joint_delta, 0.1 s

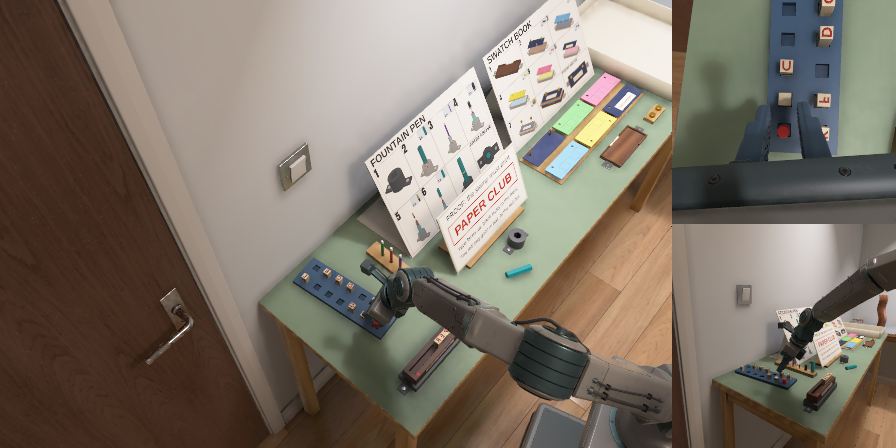R joints -38 47 -51 100 68 33 134, 688 23 74, 47 -1 -88, -4 -100 -1, 23. Torso joints 454. Base. Camera 350 627 1389, 33 -48 -81, -88 -47 -7

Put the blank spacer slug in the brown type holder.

R479540465466481513610500 B500500500
